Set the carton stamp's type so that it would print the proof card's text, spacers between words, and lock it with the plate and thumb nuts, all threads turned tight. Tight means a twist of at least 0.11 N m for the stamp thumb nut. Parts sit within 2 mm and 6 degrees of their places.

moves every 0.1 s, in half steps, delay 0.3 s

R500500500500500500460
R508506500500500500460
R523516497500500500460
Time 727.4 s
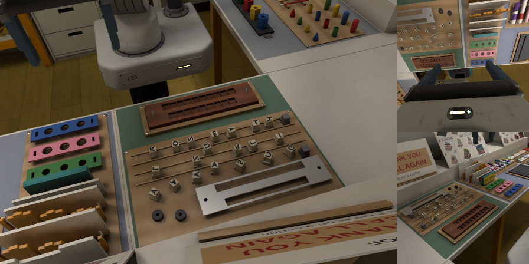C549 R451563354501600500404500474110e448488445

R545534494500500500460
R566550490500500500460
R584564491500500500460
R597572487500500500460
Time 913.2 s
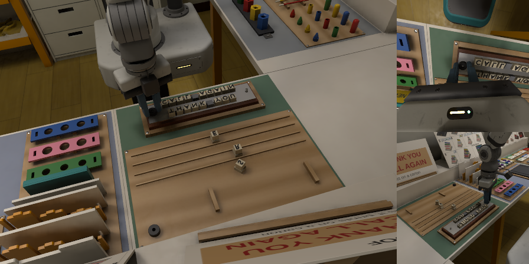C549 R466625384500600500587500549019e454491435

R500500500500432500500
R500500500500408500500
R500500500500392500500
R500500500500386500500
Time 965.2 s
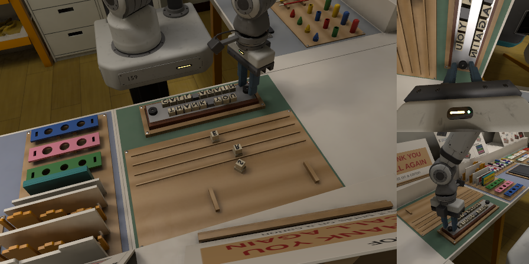C549 R523624400500600500448500585029e477494438

R448492486500434500500
R437496481500420500500
R429498478500410500500
R425498477500406500500
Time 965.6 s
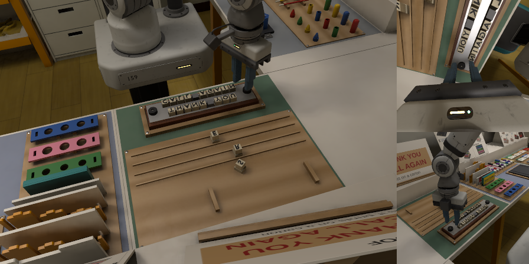C549 R517620398501600500427500569029e471492440

R423498478500404500500
R425500479500404502500
R425500477500404502500
R425500477498404502500
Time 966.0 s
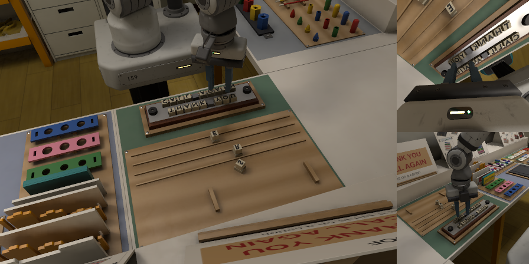C549 R502619394501600501401501510029e463490441

R423500476498404500500
R423500478500404502500
R427500477500406502500
R435502481500416502500
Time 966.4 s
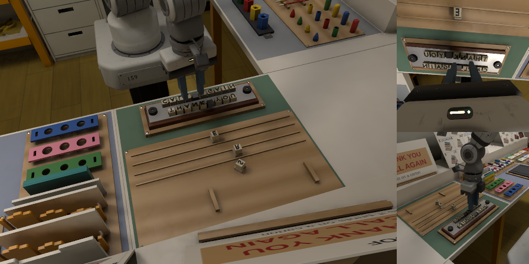C549 R488619390501600500413501451029e459490441

R442502485500428502500
R458504488500446502500
R473504492498464500500
R487506495498482500500
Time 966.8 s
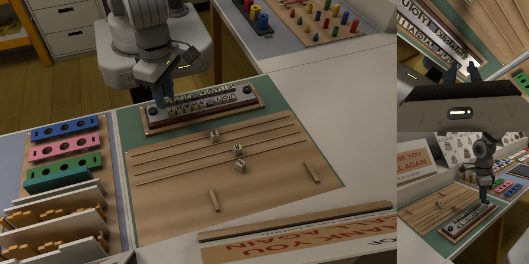C549 R471620385501600500469501405029e454489441

R494508499
R500508500
R500504500
hold
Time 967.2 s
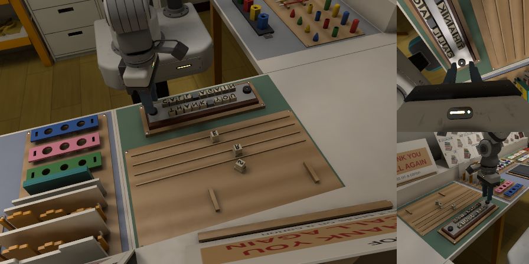C549 R466621384501600500491500400029e453489439

hold
hold
R501510504
R501518506
R499518504
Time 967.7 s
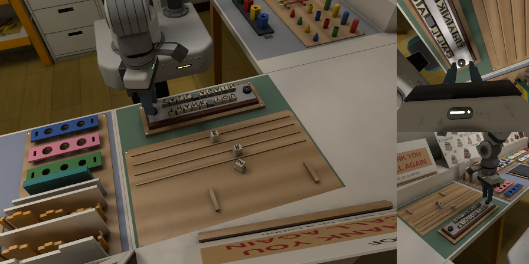C549 R466622384501600500491500400029e453490439

R500512502
R500506502
hold
hold
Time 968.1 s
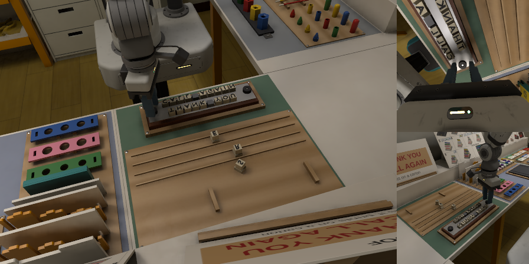C549 R466624385501600500491500400029e453490437

R500500500
R500500500502502502471
R500500500502506502500
R500500500500516500500
R498500500498540500500
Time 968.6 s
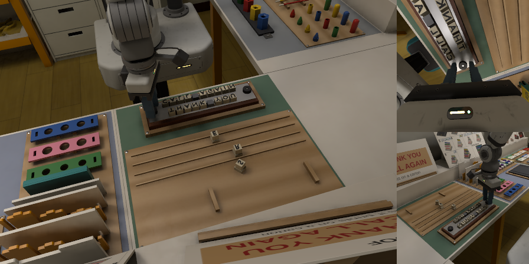C549 R466625385501600500491500400029e454490436

R498500500500568500500
R500500500500594500500
R500500500500606500500
R500500500500584500500
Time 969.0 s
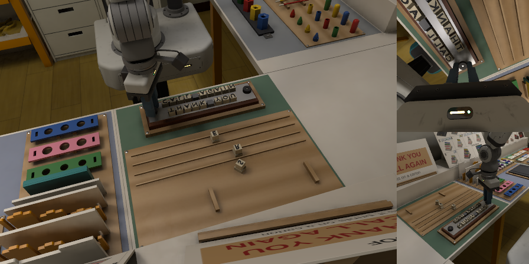C549 R466625385500600500470500405020e454491436

R500500500500556500500
R500500500500544500500
R500500500500540500500
R500500500500540500500
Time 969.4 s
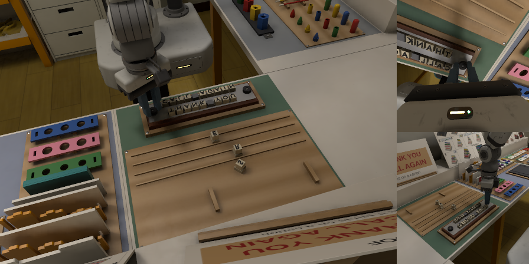C549 R466625385500600500421500438019e454491435

R500500500500540500500
R500500500500540500500
R500500500500538500500
R500500500500538500500
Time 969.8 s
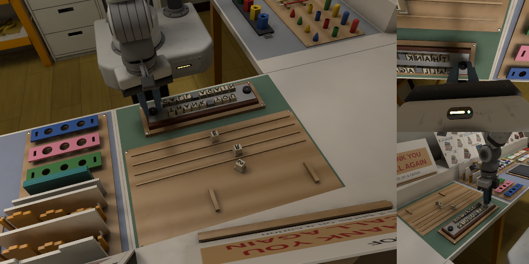C549 R466625385500600500406500465019e454491435

R500500500500540500500
R500500500500540500500
R500500500500540500500
R500500500500496500500
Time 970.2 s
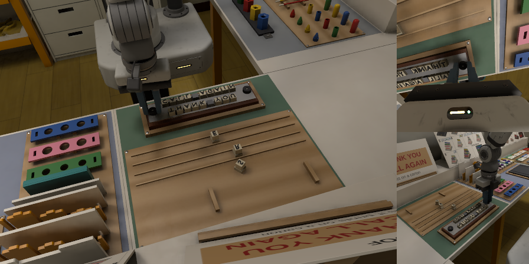C549 R466625385500600500400500493019e454491435

R500500500500478500500
hold
hold
hold
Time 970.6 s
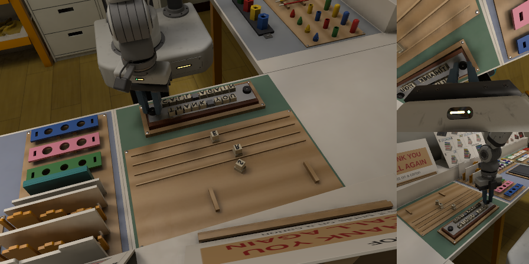C549 R466625385500600500401500511019e454491435

R500500500500524500500
R500500502500546500500
R502500502500536500500
hold
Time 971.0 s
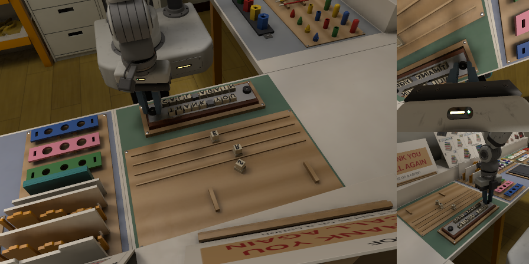C549 R466625385500600500400500508019e454491435

hold
R500500502
R500500502500506500500
R500500502500534500500
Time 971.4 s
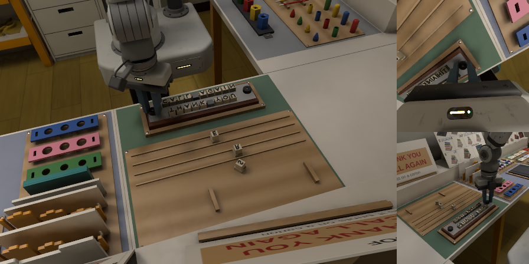C549 R466625385500600500404500528019e454491436

R500500502500558500500
R500500502500546500500
hold
hold
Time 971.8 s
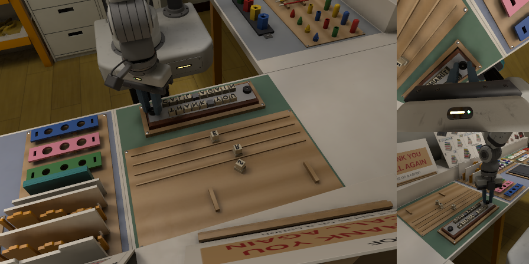C549 R466625385500600500410500543019e454490436

hold
R500500502500534500500
R500500502500562500500
R500500502500548500500
